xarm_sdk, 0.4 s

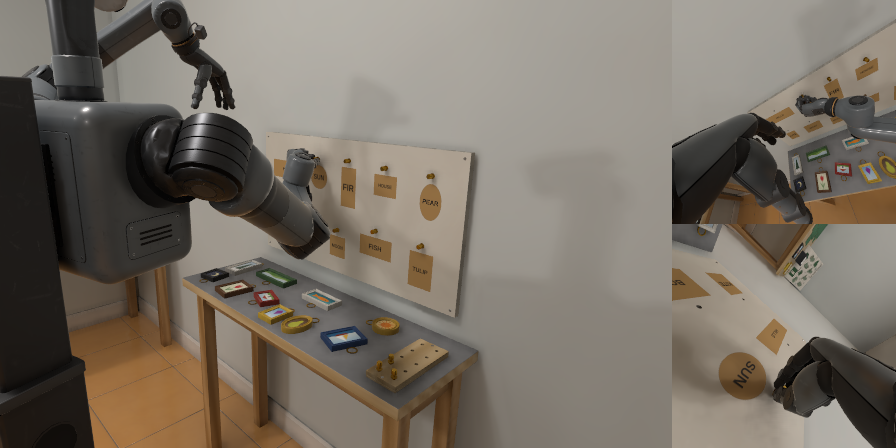R 812 55 420, 99 -12 6, 12 99 0, 0, tips 17 39 123, 24 52 124, 6 56 125, -14 43 56. L 503 168 585, 0 0 -100, -100 0 0, 96, tips 17 13 122, 29 -106 123, 6 -107 125, -18 -107 121. Base. Camera -380 -667 596, 85 46 -26, 48 -88 2
right.set_servo_cartesian([812.0, 55.1, 419.7, 4.3, 86.6, -2.6])
right.set_gripper_position(0)
right.move_thumb(17.3, 38.9, 122.6)
right.move_index(24.0, 52.4, 123.7)
right.move_middle(5.6, 56.5, 125.0)
right.move_ring(-13.6, 43.4, 56.0)
left.set_servo_cartesian([503.2, 168.4, 584.9, 180.0, 0.0, -90.0])
left.set_gripper_position(850)
left.move_thumb(16.9, 12.7, 122.0)
left.move_index(29.1, -106.0, 123.5)
left.move_middle(5.6, -106.9, 124.6)
left.move_ring(-18.0, -107.0, 121.0)
base.move(0.0, 0.0, 0.0)

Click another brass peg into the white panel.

right.set_servo_cartesian([836.8, 41.1, 414.6, 4.7, 86.7, -2.4])
right.move_thumb(22.6, 76.8, 100.7)
right.move_index(22.0, 33.9, 114.0)
right.move_middle(5.6, 31.5, 109.0)
right.move_ring(-13.5, 43.4, 56.0)
left.set_servo_cartesian([497.7, 170.2, 587.0, 180.2, -0.1, -90.0])
base.move(-0.2, 0.0, 0.1)
